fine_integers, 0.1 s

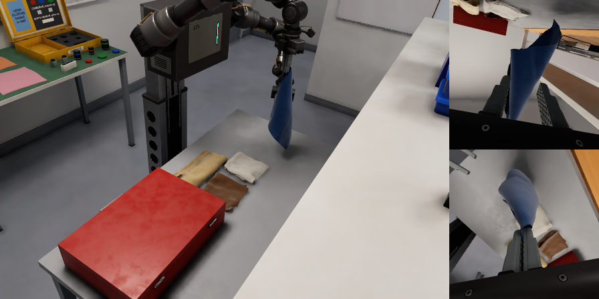R 493 49 405, 4 -5 -100, 94 -32 6, 2. L 425 220 151, 42 -90 -8, 91 42 0, 39. Base. Camera 1027 -1113 941, -45 66 -60, 80 60 7
49340,4892,40476,25034,17863,106,194,42526,22022,15091,9295,14580,-8590,3931,0,0,0

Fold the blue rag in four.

49339,4893,40484,25041,17851,111,45,42524,22026,15092,9295,14579,-8590,3931,6,2,1
